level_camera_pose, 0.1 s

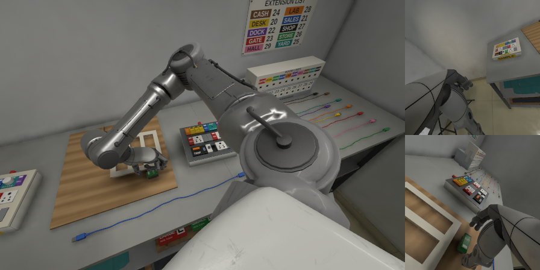R -200 577 376, 0 100 0, 93 0 38, 67, tips 12 9 134, 26 92 136, 7 91 135, -11 44 71. L -621 332 -312, 0 100 0, 79 0 -61, 104, tips 9 10 133, 25 -112 135, 6 -113 135, -11 -113 131. Base. Head -52 46. Camera 641, 0 72 70, 100 0 0
R450644344500600500593500538067t500500500i500500500m500500500r500500500 L345583172500600500579500439104t500500500i500500500m500500500r500500500 B500500500 E500500

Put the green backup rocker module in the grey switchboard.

R450649344499600500592501539048t502510500i500489500m500489500 E501500
